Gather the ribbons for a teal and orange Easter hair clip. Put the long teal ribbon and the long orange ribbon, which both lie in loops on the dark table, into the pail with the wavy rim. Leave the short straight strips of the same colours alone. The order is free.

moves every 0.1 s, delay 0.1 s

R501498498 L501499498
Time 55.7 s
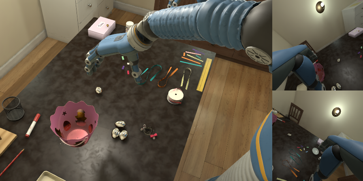C547 R579689565500600500408500538154t526483696i537667699m507668700r478668694e681543524 L493683445500600500593500462154t526517696i537333698m507332700r478331694e566561344

L501498498i499500500m500503500
Li496500500m500531498r500517502
Li493500499m501569477r500566490
Li492500499m503584440r502593454
Li494500499m503559434r504577417
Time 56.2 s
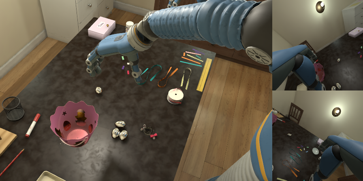C547 R579689565500600500408500538154t526483696i537667699m507668700r478668694e681543524 L493683445500600500593500462139t526517696i533334698m507371694r478360695e566561344

Li497500500m503524454r504534428
Lm501506483
Lm500502490r500499490
Lt500499500m500501493
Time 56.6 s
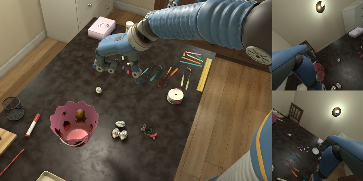C547 R580689565500600500408500538154t526483696i537667699m507668700r478668694e681543524 L493683445500600500593500462111t527518696i527333697m511429627r482436609e566561344

L503504503501500500500t500491502i499508502m500500495r500500499
L507511511503500500500t500486502i500511502
L512520521505500499500t500486501i500510501
R501498499 L514527528506500499500i500513500
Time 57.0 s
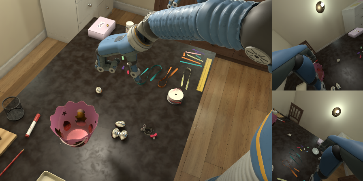C547 R579689565500600500408500538154t526483696i537667699m507668700r478668694e681543524 L494685447500600501593500462099t526510698i527341700m511430620r482435607e566561345

L517532533507499499500i500512500
L518536537508499499500t500500498i500512500
L521538540509499499500t500497498i500512500
L521539541509499499500t500490500i500512500
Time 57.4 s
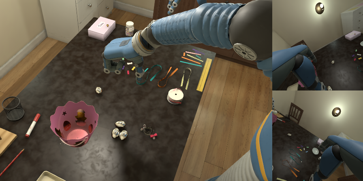C547 R579689565500600500408500538154t526483696i537667699m507668700r478668694e681543524 L499696459503600508593501463081t527501698i527357700m511430620r482435607e565567354

L521539540509499500500t500488500i500512500
L520539541509499500500t500489500i500512498
L521539541510499500500t500490500i501512492
L521540542510499499500t500489500i502512485
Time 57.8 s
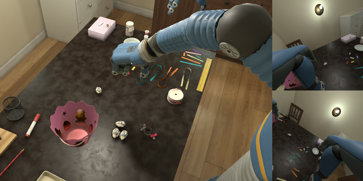C547 R579689565500600500408500538154t526483696i537667699m507668700r478668694e681543524 L507711474504598518593503464061t527489698i527373699m511430620r482435607e563577366

L520539541510499499500t500489500i503511482
L520540541510500499500t500490497i503510488
L520540540512499499500t501490491i502510494
L520541539513499499500t502490485i501509499
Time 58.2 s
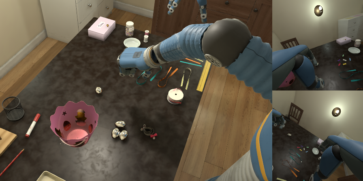C547 R580689565500600500408500538154t526483696i537667699m507668700r478668694e681543524 L514725490506596528594504465039t527475698i530390680m511430620r482435607e560592375

L520542539512498499500t502490481e490573512
L519543539509499499500t501489487i500505500e499570520
L519543538506499500500t500491494
L518543538t500492499
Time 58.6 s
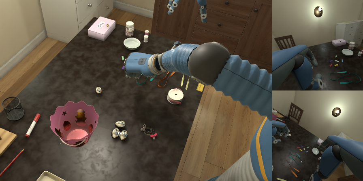C547 R579689565500600500408500538154t526483696i537667699m507668700r478668694e681543524 L521741505509592539594505466021t529461678i531399679m511430620r482435607e558614380

L517540534t500494499i500501500
L515537530
L512531524t501496499i501503499m500500498r500500498
L509526519t500498500i500501500m500499500r499500500
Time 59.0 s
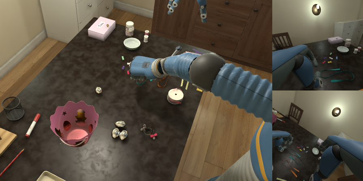C547 R580689565500600500408500538154t526483696i537667699m507668700r478668694e681543524 L528756519510591540594505466011t529452676i532400679m511430620r482435607e564631391

L507517512t500501500i500501500m500500501r500500501
Lt500496499i500505498m500500498r500500498
L501500500t500498500i500499500m500500501r501500500
Lt500497499i500502499m500500499r500500499
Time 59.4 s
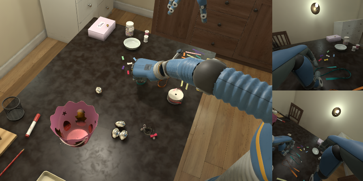C547 R580689565500600500408500538154t526483696i537667699m507668700r478668694e681543523 L531764524509591541594506467009t529451676i532403678m511430619r482435606e569640397

Lt500500501i500497501m500500502r500500502
hold
L502501501m500500501r500500501e505516503
L505506506e508526503
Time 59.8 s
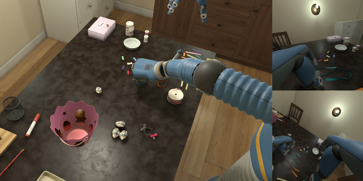C547 R580689565500600500408500538154t526483696i537667699m507668700r478668694e681543524 L530764525508591542594507467007t530448676i532402678m511430620r482435606e569640397

L507512511e514535509
L508516514e519539511
L507518514e522542512
L506519510e522542510
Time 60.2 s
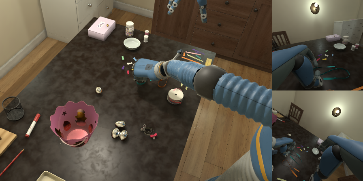C547 R579689565500600500408500538154t526483696i537667699m507668700r478668694e681543524 L532768529509591541594506467007t530448676i532401678m511430620r482435607e572648398

L504519505
L503518501
L501516499
L501514498
